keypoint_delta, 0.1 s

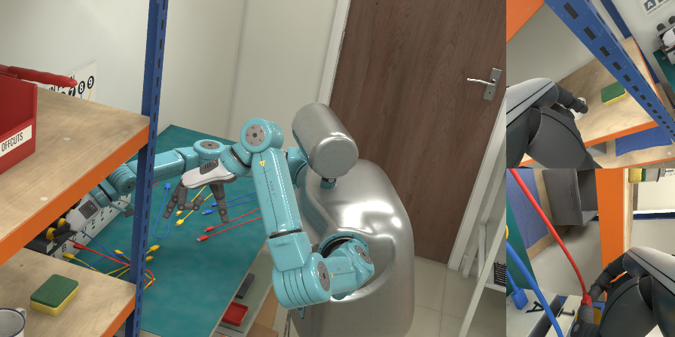R -361 1025 1470, -66 74 12, -24 -6 -97, 2, tips 19 34 106, 19 57 108, 7 45 63. L -12 727 1175, 0 100 0, 100 0 9, 72, tips 15 12 123, 16 -105 124, 6 -44 74. Base. Camera 1938, 7 46 89, 99 -14 0

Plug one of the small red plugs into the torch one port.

R492502501501499505503501514t501519489i503482487m500500500 L498501500505499501496499500t500500500i500500500m500500500 B500500500
